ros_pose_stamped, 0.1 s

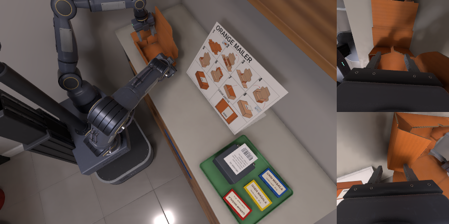R 533 -28 89, 52 48 -71, -19 87 45, 60. L 533 220 72, 2 0 -100, 99 -10 2, 66. Base. Camera 239 -570 865, 17 37 -91, 84 -53 -6
right_pose: {position: {x: 0.5326, y: -0.0285, z: 0.0893}, orientation: {x: -0.026, y: 0.925, z: 0.249, w: 0.286}}
right_gripper: {position: 0.0603}
left_pose: {position: {x: 0.5329, y: 0.2200, z: 0.0720}, orientation: {x: 0.742, y: 0.670, z: 0.008, w: 0.009}}
left_gripper: {position: 0.0662}
base: {forward: 0.0000, left: 0.0000, turn_left: 0.000}

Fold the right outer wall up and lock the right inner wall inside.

right_pose: {position: {x: 0.5352, y: -0.0036, z: 0.0811}, orientation: {x: -0.042, y: 0.909, z: 0.240, w: 0.338}}
right_gripper: {position: 0.0443}
left_pose: {position: {x: 0.5313, y: 0.2208, z: 0.0566}, orientation: {x: 0.744, y: 0.668, z: 0.000, w: 0.001}}
left_gripper: {position: 0.0674}
base: {forward: -0.0001, left: -0.0001, turn_left: -0.001}
